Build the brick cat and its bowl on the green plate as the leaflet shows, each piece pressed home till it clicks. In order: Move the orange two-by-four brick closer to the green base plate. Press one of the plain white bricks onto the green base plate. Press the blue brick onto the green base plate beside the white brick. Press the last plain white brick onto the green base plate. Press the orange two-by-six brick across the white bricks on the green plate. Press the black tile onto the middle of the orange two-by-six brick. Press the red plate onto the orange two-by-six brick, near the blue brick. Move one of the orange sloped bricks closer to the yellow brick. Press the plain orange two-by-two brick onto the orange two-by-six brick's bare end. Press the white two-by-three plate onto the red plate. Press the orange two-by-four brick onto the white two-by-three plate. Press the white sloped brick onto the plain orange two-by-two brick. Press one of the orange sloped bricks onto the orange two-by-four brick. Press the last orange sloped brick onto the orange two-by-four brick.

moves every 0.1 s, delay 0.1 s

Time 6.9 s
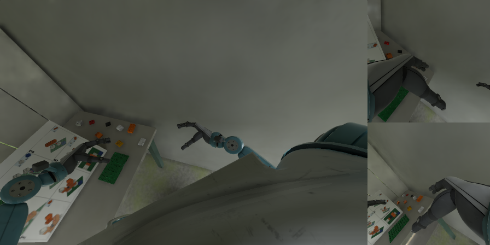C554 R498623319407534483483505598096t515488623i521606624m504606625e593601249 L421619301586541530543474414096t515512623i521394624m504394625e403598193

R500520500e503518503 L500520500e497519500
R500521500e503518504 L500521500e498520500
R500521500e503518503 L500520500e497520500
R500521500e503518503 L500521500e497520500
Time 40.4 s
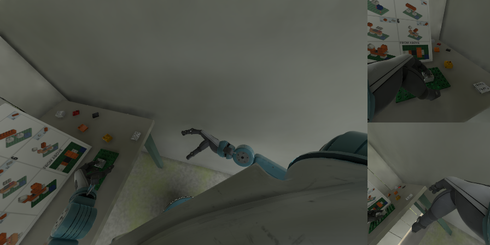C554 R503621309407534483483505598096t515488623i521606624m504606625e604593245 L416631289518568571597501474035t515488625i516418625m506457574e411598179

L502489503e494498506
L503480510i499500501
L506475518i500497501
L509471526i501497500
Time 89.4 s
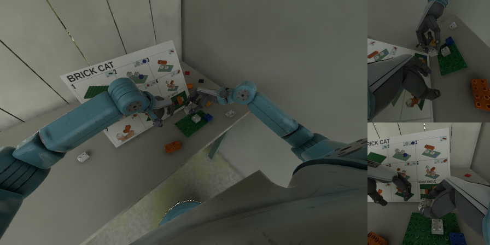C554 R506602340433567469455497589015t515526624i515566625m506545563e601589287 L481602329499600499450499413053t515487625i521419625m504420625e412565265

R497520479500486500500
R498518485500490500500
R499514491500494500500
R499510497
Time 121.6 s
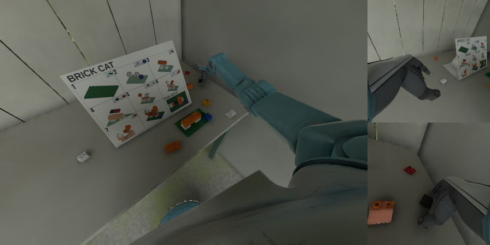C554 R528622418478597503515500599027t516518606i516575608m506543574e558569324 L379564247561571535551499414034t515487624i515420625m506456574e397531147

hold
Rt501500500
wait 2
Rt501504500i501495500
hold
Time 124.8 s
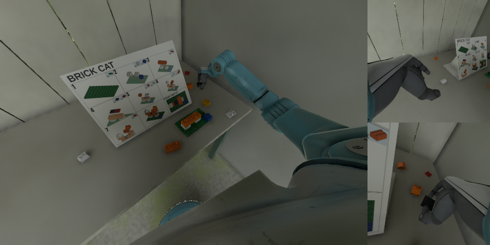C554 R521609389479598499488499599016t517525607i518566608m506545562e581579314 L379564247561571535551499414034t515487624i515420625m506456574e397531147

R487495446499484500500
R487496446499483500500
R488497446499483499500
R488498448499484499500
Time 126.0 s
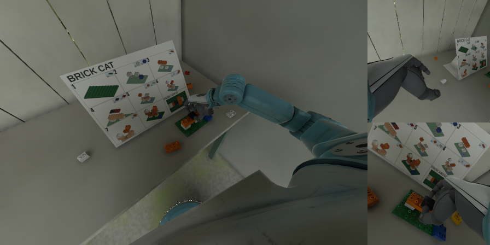C554 R509608336484598488437500578016t517525607i518567608m506545562e599579301 L379564247561571535551499414034t515487624i515420625m506456574e397531147

R499503498i501493497
hold
hold
hold
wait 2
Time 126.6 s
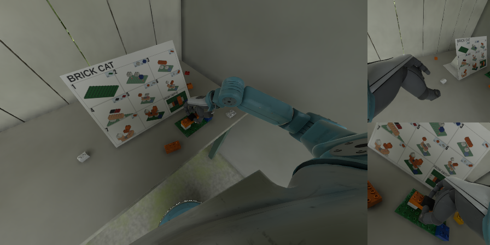C554 R509609335484598487436500577016t517525607i518567608m506545562e599580300 L379564247561571535551499414034t515487624i515420625m506456574e397531147

hold
R500501501502501501500
R499502502503501502500
R499501501503501501500
R500501501
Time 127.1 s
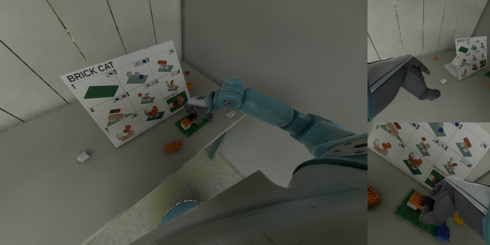C554 R509610335483598490437497578016t517525607i518567608m506545562e600580299 L379564247561571535551499414034t515487624i515420625m506456574e397531147

R500502501500500500500
hold
R499502501
R499502502
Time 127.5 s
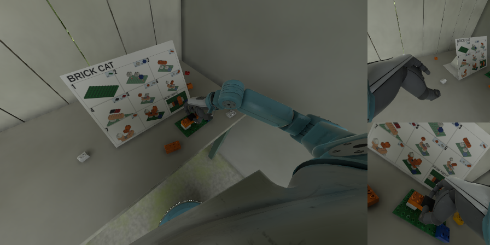C554 R508610336483598491437496578016t517525607i518567608m506545562e600581299 L379564247561571535551499414034t515487624i515420625m506456574e397531147

R499502502
R499501502
R500501502
hold
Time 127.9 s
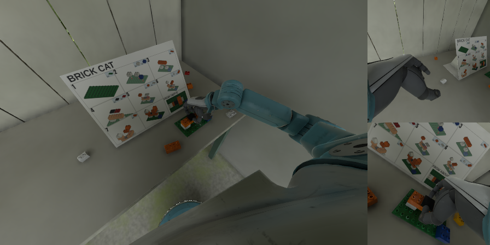C554 R508611337483598491437496578016t517525607i518567608m506545562e599581299 L379564247561571535551499414034t515487624i515420625m506456574e397531147

R500502500
R500503499t500505498i501491497
R501504498t500506498i501490496
R501505497t500507497i502489495
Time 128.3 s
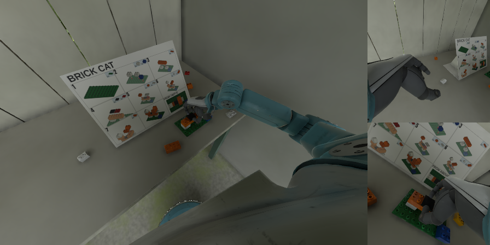C554 R508611337483598491438496578016t517525606i517567609m506545562e599581299 L379564247561571535551499414034t515487624i515420625m506456574e397531147

R501506497499500499500t500508497i502488495
Rt500509496i502487494
Ri502488496
Ri502489496
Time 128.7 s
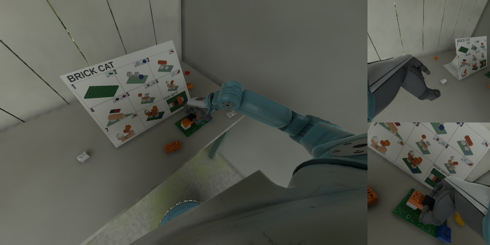C554 R508612336483598491438497578015t517525606i517566607m506545562e600581299 L379564247561571535551499414034t515487624i515420625m506456574e397531147

R500501499
R500500499500500500500
R500499500
R500500500
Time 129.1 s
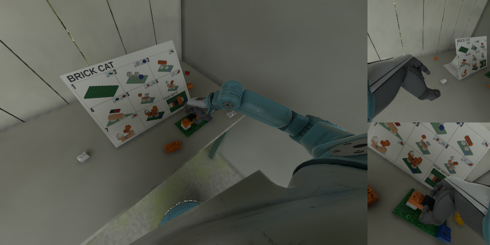C554 R508611336483598490438497578015t517526607i518566607m506545562e599581299 L379564247561571535551499414034t515487624i515420625m506456574e397531147

Rt500506497i501492498
Rt500503498i501495499
Ri500496499
Rt500501499i500498499
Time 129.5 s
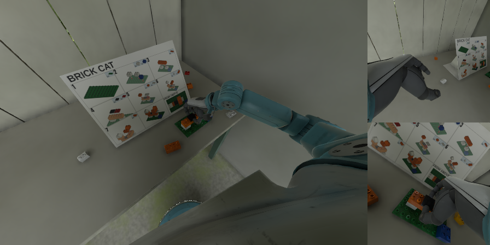C554 R508611336483598491438497578015t517525607i518566608m506545562e599581299 L379564247561571535551499414034t515487624i515420625m506456574e397531147

Rt500499500i500500499
Rt500498500i500501500
Rt500497500i500501500
R501500500t500497500i500502500
Rt499494500i499506500m500499502
R501496499i499508500m500499505
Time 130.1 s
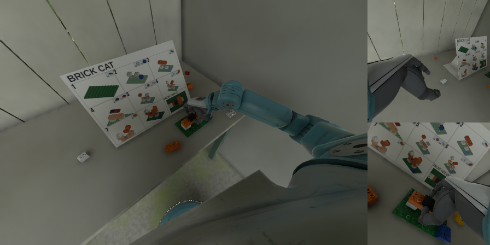C554 R509611336483598490438497578020t517522607i517569607m506545562e600581299 L379564247561571535551499414034t515487624i515420625m506456574e397531147

R502493497i499506500m500499506
R507493492m500500506
R510496487m500500506
R509499488m500500505
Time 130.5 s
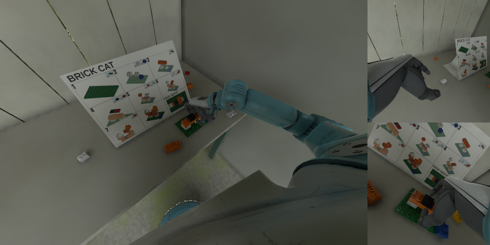C554 R511609334483598491438497578027t516518607i516576607m506544569e601580298 L379564247561571535551499414034t515487624i515420625m506456574e397531147

R507501492m500499504
R503504496
R501507498m500500501
R501508499499500500500
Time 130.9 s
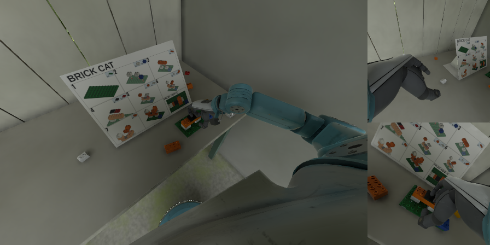C554 R513610330483598491438497578027t516518607i516576607m506543574e605577296 L379564247561571535551499414034t515487624i515420625m506456574e397531147

R502510499498500498500
R502514499497500497500
R502518498496500496500i499500503
R504519497495500496500i499500504
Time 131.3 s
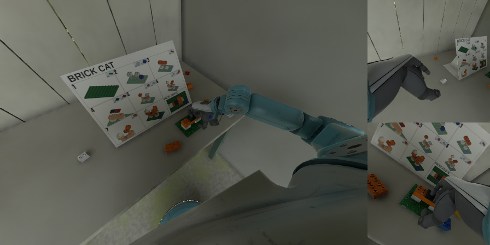C554 R513612331484598490437497578027t516518607i517575604m506544574e605578296 L379564247561571535551499414034t515487624i515420625m506456574e397531148

R505521496495500496500i499501506
R505522496495500496500
R505520496i498502508 L501500502
R504515496496500497500
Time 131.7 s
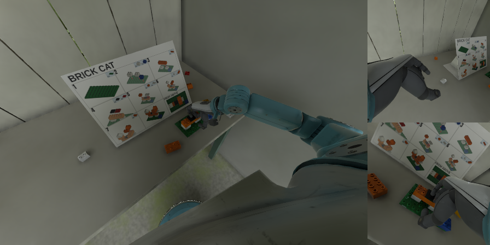C554 R513612332484598490437498578027t516518607i517575603m506544574e605578296 L379564248561571535551499414034t515487624i515420625m506456574e397531148

R503509497497500498500i498502509
R502505498498500499500i498503509
R501503498499501500500
R501504499
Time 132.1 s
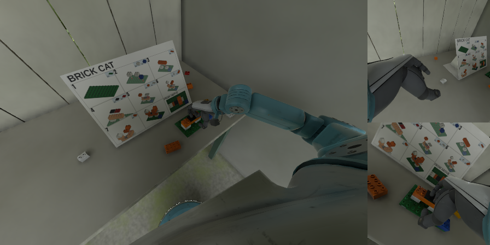C554 R513610331483598491437496578027t516518607i516575609m506544574e606578296 L379564247561571535551499414034t515487624i515420625m506456574e397531148

R501505499498500499500
hold
Ri499504502
Ri499504501
R500506500
R500505500i499504500
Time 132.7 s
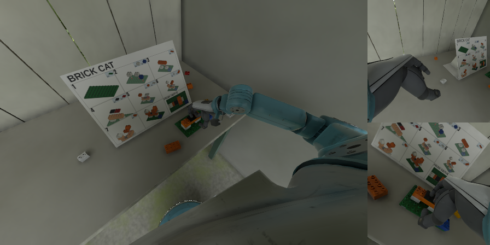C554 R513610331482598491437496578027t516518607i516575610m506544574e606577296 L379564247561571535551499414034t515487624i515420625m506456574e397531148

R499499500
R498492500i499504500
R493482500i500501499
R487472500i500498498
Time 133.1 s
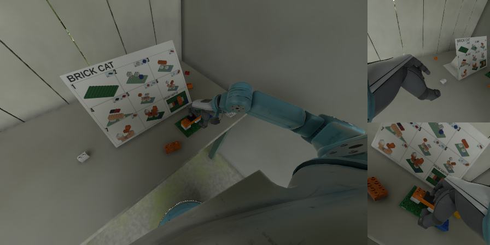C554 R512608330483598490437497578029t516518607i515579610m506544574e605577296 L379564247561571535551499414034t515487624i515420625m506456574e397531147

R480465501i500497498
R474461501i500498499
R470458501i500499499
R467457501
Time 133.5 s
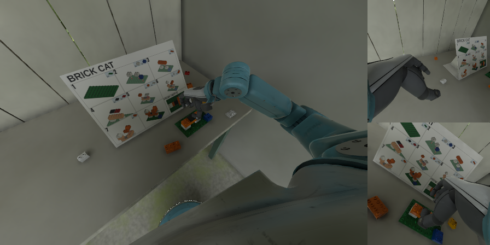C554 R503592331483598490437497578028t516517607i516576608m506544574e594579306 L379564247561571535551499414034t515487624i515420625m506456574e397531147

R466457500
R466457500
R465457500e454471528
R465458501e464457526
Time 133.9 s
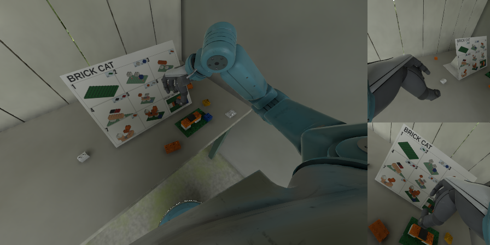C554 R489574331483598490437497578027t516518607i516576607m506544574e572574319 L379564247561571535551499414034t515487624i515420625m506456574e397531147

R467461501e471454521
R470463501e474456516
R473468501e475465510
R476472501e476474505
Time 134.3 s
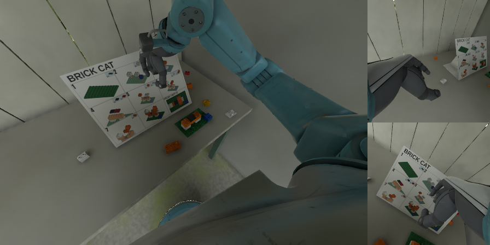C554 R475557331484598490437498578027t516518607i516576607m506544574e557555329 L379564247561571535551499414034t515487624i515420625m506456574e397531147

R481477500e482478503
R485483500e489478502
R489487501e493484501
R492491500e494491500
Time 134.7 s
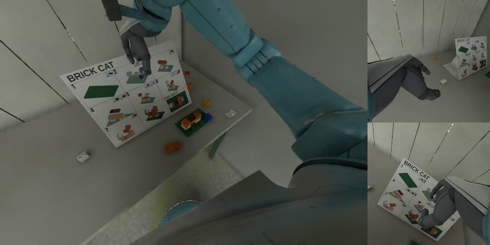C554 R467548331484598490437497578027t516518607i516576607m506544574e549545330 L379564247561571535551499414034t515487624i515420625m506456574e397531147

R496496500
hold
R500500500
hold
B500499500
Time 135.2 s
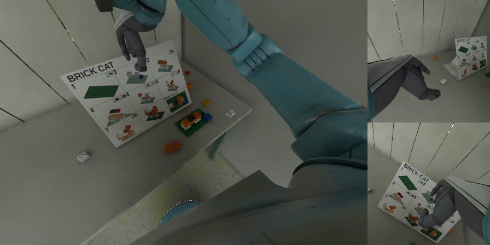C554 R465546331483598490437497578027t516518607i516576607m506544574e547542330 L379564247561571535551499414034t515487624i515420625m506456574e397531147

B502490501
B505476503
B508463505
L502499502500500501500 B510456506
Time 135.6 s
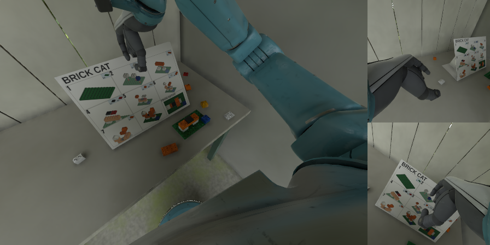C554 R466546331484598490437497578027t516518607i516576607m506544574e546542329 L379564247561571535551499414034t515487624i515420625m506456574e396531147

B509458505
B507469504
B503486502
hold
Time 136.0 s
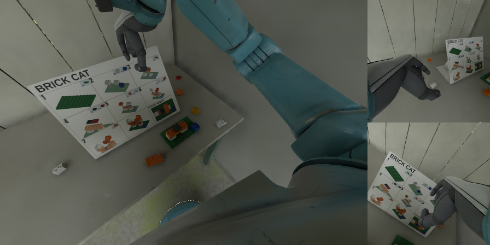C554 R465546331483598490437497578027t516518607i516576607m506544574e546542329 L379563247561571535551499414034t515487624i515420625m506456574e396531146

hold
hold
hold
hold
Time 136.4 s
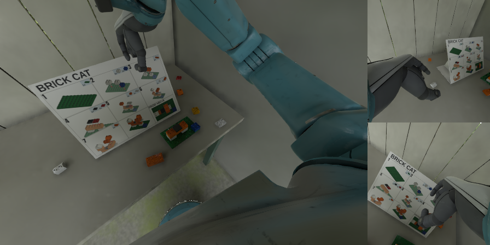C554 R465546331483598490437497578027t516518607i516576607m506544574e547542330 L379564247561571535551499414034t515487624i515420625m506456574e397531147

hold
R500501500 L500501500
R500506501e497510501 L500506501e500502501
R499514501e493520503 L499513501e501506503
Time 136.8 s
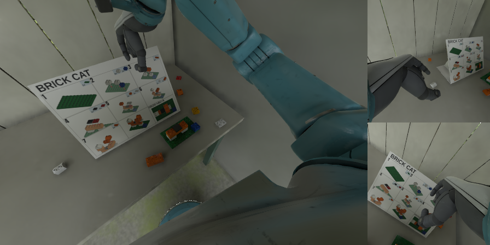C554 R466547331483598490437497578027t516518607i516576607m506544574e547542330 L379564247561571535551500414034t515487624i515420625m506456574e397531147

R499521502499500500500e492528505 L499520501e502512503
R499525502e493531506 L500524501499500500500e502515503
R500526500e493531506 L500525500e502516503
R500525500e493529506 L500524500e502517503
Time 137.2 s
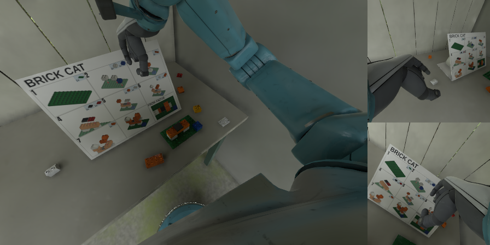C554 R467548328483598489437498578027t516518607i516576607m506544574e547545328 L380565244561571534551499414034t515487624i515420625m506456574e400528145

R500520500e493524507 L500521500e503517503
R500520500e493524507 L500521500e503518503
R500519500500500499500e492524507 L500519500e503518503
R500520500e492523507 L499519500e503518503
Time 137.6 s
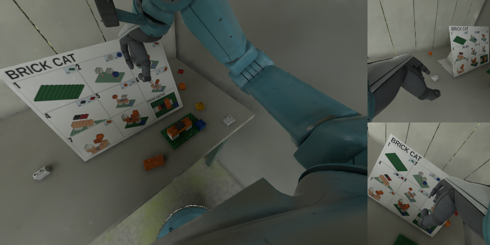C554 R469549324483598489437498578027t516518607i516576607m506544574e546548327 L382566240561571535551499414034t515487624i515420625m506456574e403526142

R500519500e493523507 L500519500e503519503
R500519500e493523507 L500519500e504519503
R500518500e492523507 L500519500e504518503
R500518499e492523507 L500519500e505519503
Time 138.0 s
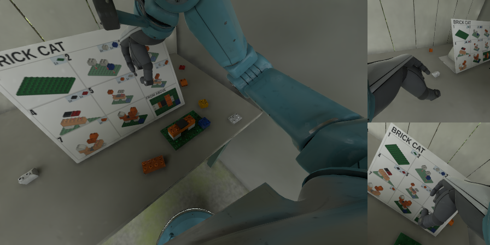C554 R471548319484598489437498578027t516518607i516576607m506544574e545549325 L384565235561571535551499414034t515487624i515420625m506456574e407525138

R500518499e492523507 L501519499e505520503
R500516499e494518508 L501516499e506520502
R501509498501500501500e495511509 L500510499501500500500e506517502
L500503499e504510501
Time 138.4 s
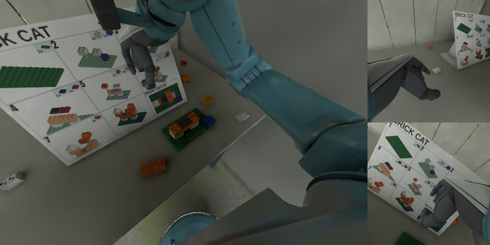C554 R473546314484598490437498578027t516518607i516576607m506544574e544549324 L387563231561571535551499414034t515487624i515420625m506456574e411524135

hold
R500499499
L500501500
hold
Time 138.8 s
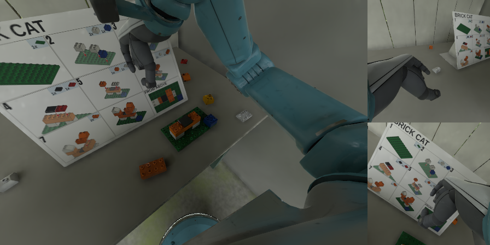C554 R474544313483598490437497578027t516518607i516576607m506544574e544548324 L387561229561571535551500414034t515487624i515420625m506456574e413525134

R500499501
R500493501e503488502
R500486501500501500500e506477504
R500477502500503500500e507465504
